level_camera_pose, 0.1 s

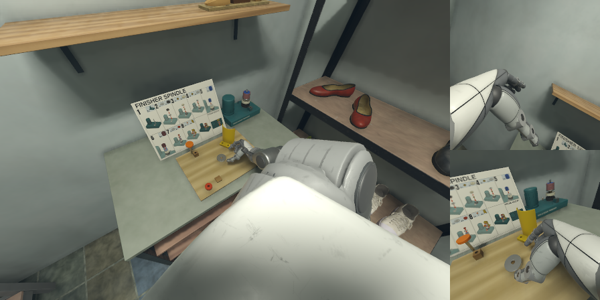R 24 609 481, -70 71 11, 15 0 99, 40, tips 12 12 134, 16 89 136, 7 47 80, -11 44 71. L -425 112 111, 8 43 90, 95 23 -20, 104, tips 9 10 133, 25 -112 135, 6 -113 135, -11 -113 131. Base. Head -53 50. Camera 674, 0 77 64, 100 0 0
R506652370430571511515500599040t500500500i500500500m500500500r500500500 L394528278508543590595523480104t500500500i500500500m500500500r500500500 B500500500 E500500

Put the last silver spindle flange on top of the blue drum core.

R501657371430571511515500599040r500500499 L393528278
